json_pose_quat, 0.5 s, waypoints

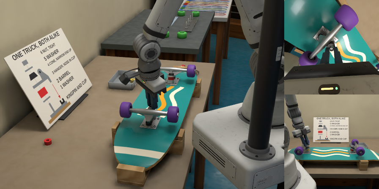R 297 271 958, 20 -16 -97, 97 16 17, 13. Base. Camera -651 718 1489, 83 -36 -43, -41 -91 -3
{"arm": {"position": [0.297, 0.271, 0.958], "rotation": [0.129, 0.647, 0.752, 0.004], "gripper": 0.013}, "base": [0.000, 0.000, 0.000]}

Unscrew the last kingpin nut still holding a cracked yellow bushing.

{"arm": {"position": [0.302, 0.275, 0.959], "rotation": [0.111, 0.134, 0.982, -0.066], "gripper": 0.009}}
